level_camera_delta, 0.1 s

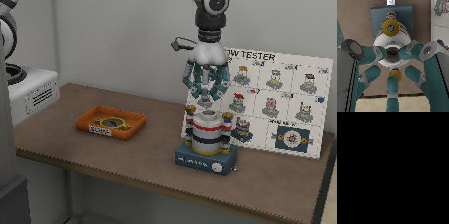R 114 480 1214, 0 100 0, 99 0 14, 37, tips 0 -27 146, 25 -8 147, 16 21 146, -16 22 147, -25 -8 147. Camera 690, 1 40 91, 100 -2 0

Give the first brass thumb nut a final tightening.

R492500504500448500501t500500500i500500500m500500500r500500500l499500500
